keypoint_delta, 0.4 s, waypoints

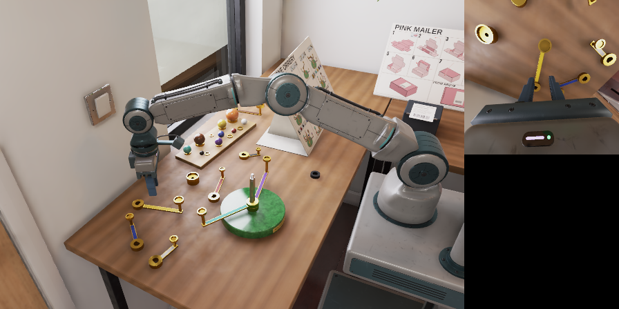R -239 667 793, 0 100 0, 7 0 -100, 30. Base. Camera 758, -2 58 81, 100 3 0

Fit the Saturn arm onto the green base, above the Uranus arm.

R496513509515501498487501501 B500500501
